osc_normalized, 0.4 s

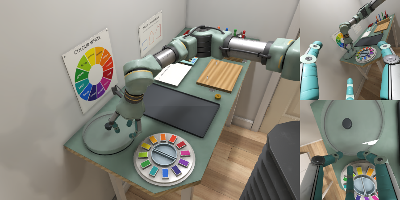R 591 -280 883, 27 1 -96, -94 -24 -26, 42, tips 0 -29 147, 25 14 146, -25 15 147. L 425 107 1051, 23 -97 -7, -97 -22 -4, 142, tips 0 82 147, 71 -41 147, -71 -41 147. Base. Camera 476 229 1460, 4 -75 -66, -100 0 -6

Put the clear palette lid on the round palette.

[0.243, -0.219, -0.002, 0.079, -0.158, -0.320, 0.41, 0.000, 0.000, 0.000, 0.000, 0.000, 0.000, 0.000, 0.000, 0.000, 0.001, -0.002, 0.000, 0.000, 0.000, 0.000, -1.00, 0.000, 0.000, 0.000, 0.000, 0.000, 0.000, 0.000, 0.000, 0.000, 0.000, 0.000, 0.000]
